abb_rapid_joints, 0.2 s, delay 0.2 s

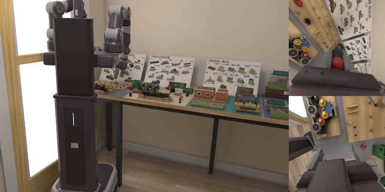R joints 7 24 51 98 76 18 -155, 370 -163 120, 8 29 -95, 96 -30 -1, 94. L joints -34 0 65 106 0 -41 -113, 399 -42 237, 64 -43 -64, 26 -66 71, 31. Torso joints 828. Base. Camera -1618 -545 507, 96 8 -26, 9 -100 3
T_ROB_R: MoveAbsJ [7.4,23.6,51.1,98.3,76.3,17.8,-155.4], vmax, fine, tool0;
T_ROB_R: g_MoveTo 94.0;
T_ROB_L: MoveAbsJ [-34.2,-0.2,64.5,106.0,0.0,-40.8,-113.3], vmax, fine, tool0;
T_ROB_L: g_MoveTo 30.5;
Set_torso [828.2];
Set_base [0.0,0.0,0.0];

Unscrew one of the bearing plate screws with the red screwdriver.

T_ROB_R: MoveAbsJ [4.1,20.2,57.1,95.0,77.9,17.5,-153.6], vmax, fine, tool0;
T_ROB_L: MoveAbsJ [-33.2,4.4,50.7,97.9,3.4,1.9,-129.5], vmax, fine, tool0;
T_ROB_L: g_MoveTo 20.6;
Set_torso [824.1];
Set_base [0.0,0.1,0.0];
